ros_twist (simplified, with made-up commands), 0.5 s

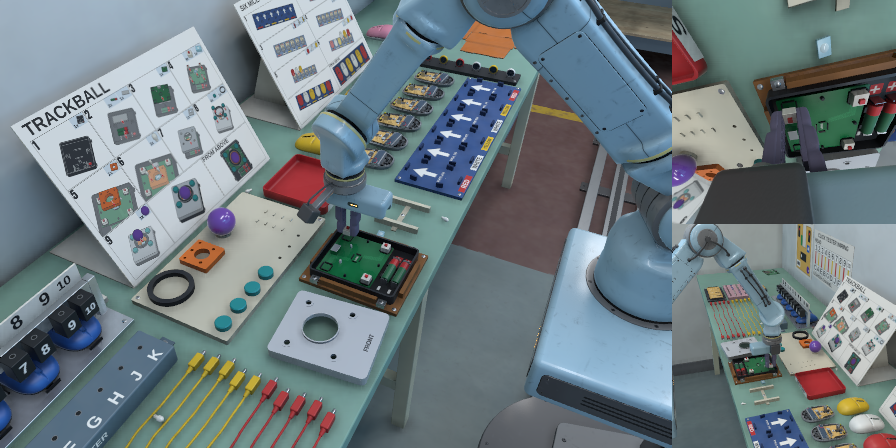R 535 79 46, 0 -1 -100, -100 0 0, 13. Camera 218 753 680, 34 -68 -65, -90 -44 0

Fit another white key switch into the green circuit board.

twist: {linear: {x: 0.001, y: 0.000, z: -0.015}, angular: {x: 0.00, y: 0.00, z: 0.00}}
gripper: {position: 0.008}
